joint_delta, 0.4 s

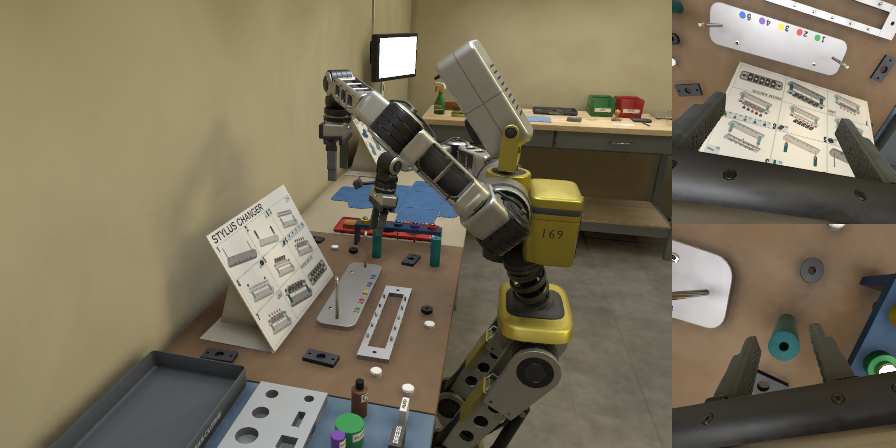R joints 84 65 -84 121 84 -83 25, 402 -241 94, 15 9 -98, 51 -86 0, 50. L joints 134 13 -108 71 -48 99 -124, 444 50 355, 0 0 -100, -4 100 0, 110. Torso joints 402. Base. Camera 86 1332 707, 26 -90 -35, -96 -27 0

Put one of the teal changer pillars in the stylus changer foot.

R461499495498465527501460 L566682449747499444689500 B500500500
